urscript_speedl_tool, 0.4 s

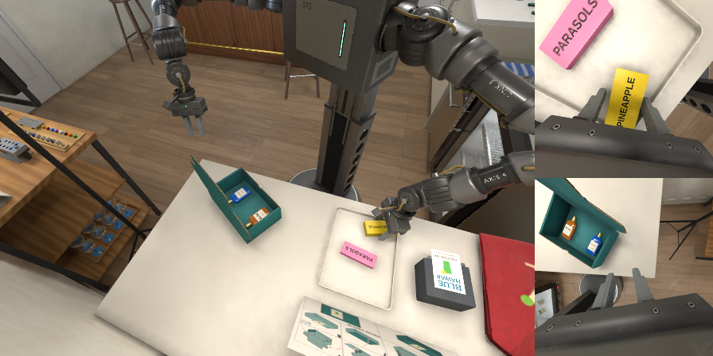R -306 604 668, 4 95 -29, -99 8 13, 30. L 324 827 372, -21 98 0, 3 0 100, 61. Base. Camera 852, -7 80 59, 100 8 0

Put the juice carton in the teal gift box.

speedl(in_tool([0.000, 0.000, 0.000, 0.00, 0.00, 0.00]), a=5) # right
rq_move(185) # right
speedl(in_tool([-0.002, 0.001, 0.005, 0.00, 0.00, 0.00]), a=5) # left
rq_move(120) # left
set_base([0.000, 0.000, 0.000])
